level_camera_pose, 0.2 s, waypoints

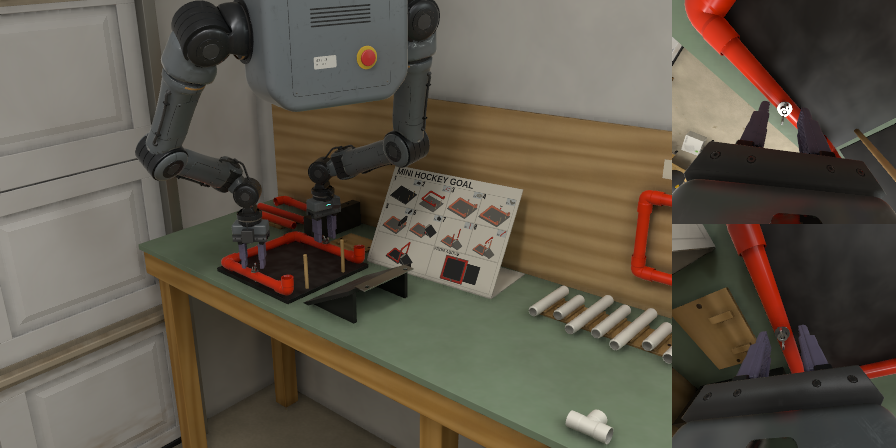R -66 807 2018, -1 100 0, -81 0 -59, 41. L -264 805 1828, 0 100 0, 99 0 -12, 41. Base. Camera 873, -1 36 93, 100 4 0
R483702755499600500419500441041 L434701707500600500599500488041 B500500500

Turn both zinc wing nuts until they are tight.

R484702755500600500449500414041 L434701707500600500596500528041
